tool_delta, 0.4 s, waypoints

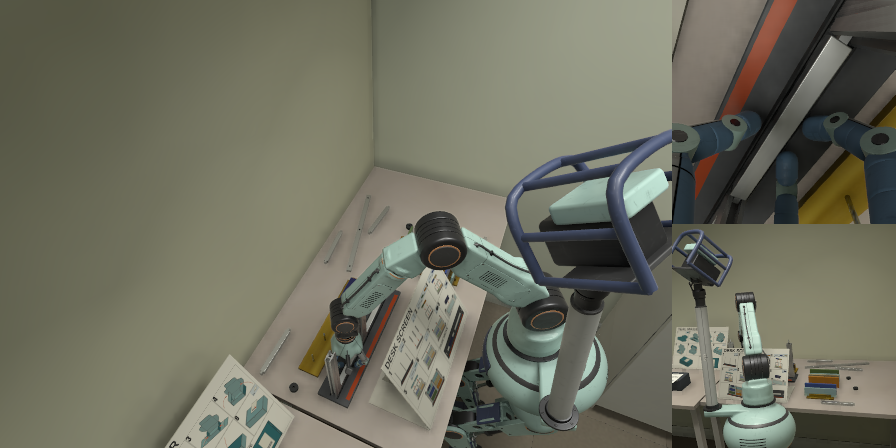R -57 1235 610, -1 100 -1, -89 0 45, 32, tips 0 -29 146, 20 14 145, -15 12 143. Base. Camera 1266, -6 72 69, 100 8 0

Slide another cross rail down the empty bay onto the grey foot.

R500500495500500500509t500501501i504500502m489503505 B500500500
